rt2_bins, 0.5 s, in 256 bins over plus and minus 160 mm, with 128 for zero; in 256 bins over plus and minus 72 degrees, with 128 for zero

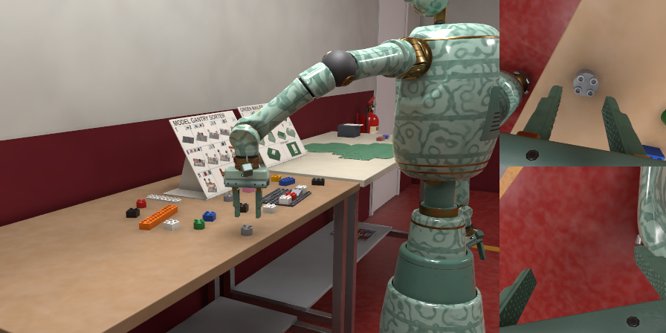R -33 -310 538, -26 -14 -96, 30 93 -21, 110. L 240 716 919, -1 0 -100, 88 48 -1, 46. Base. Camera -641 1717 1301, 65 -74 -19, -75 -66 -1

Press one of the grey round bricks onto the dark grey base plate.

0 128 128 128 128 128 128 0 127 133 101 128 128 128 149 128 128 128
